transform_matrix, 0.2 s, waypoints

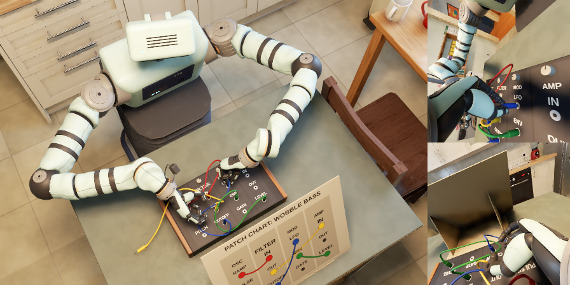R 587 -100 125, 28 84 -47, 88 -41 -22, 15, tips 14 20 91, 14 59 91, 5 36 62. L 537 1 90, 31 -24 -92, 61 79 0, 0, tips 12 -33 105, 13 -47 106, 5 -37 55. Base. Camera 988 -278 1414, -40 21 -89, 49 87 -2
right matrix: 0.378 0.884 0.277 0.587 0.354 -0.414 0.839 -0.100 0.856 -0.219 -0.469 0.125; gripper: 0.015; thumb: 0.014 0.020 0.091; index: 0.014 0.059 0.091; middle: 0.005 0.036 0.062
left matrix: -0.729 0.609 0.312 0.537 0.559 0.793 -0.241 0.001 -0.395 -0.001 -0.919 0.090; gripper: 0.000; thumb: 0.012 -0.033 0.105; index: 0.013 -0.047 0.106; middle: 0.005 -0.037 0.055
base: 0.000 0.000 0.000

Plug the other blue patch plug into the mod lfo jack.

right matrix: 0.378 0.883 0.277 0.588 0.354 -0.414 0.839 -0.100 0.855 -0.219 -0.469 0.125; middle: 0.005 0.037 0.062
left matrix: -0.730 0.609 0.311 0.538 0.560 0.793 -0.239 0.001 -0.392 -0.001 -0.920 0.084; thumb: 0.014 -0.040 0.102; index: 0.015 -0.039 0.103; middle: 0.005 -0.037 0.054
